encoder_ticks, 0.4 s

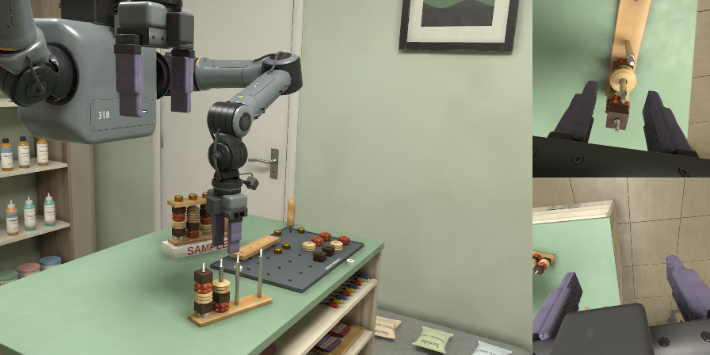R joints -30 147 25 79 -81 50 111, 511 -429 515, 0 0 -100, 0 -100 0, 94. L joints 95 10 -111 109 -69 -2 73, 370 9 171, 0 0 -100, 91 -41 0, 50. Torso joints 659. Base. Camera 926 -976 563, -41 89 -20, 90 43 4
1710,3718,2330,2943,1128,2613,3308,94,3129,2160,781,3284,1265,2028,2880,50,659,0,0,2048

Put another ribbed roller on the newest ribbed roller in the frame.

1709,3718,2331,2944,1129,2612,3310,94,3152,2329,743,3383,1279,2003,2799,54,659,0,0,2048
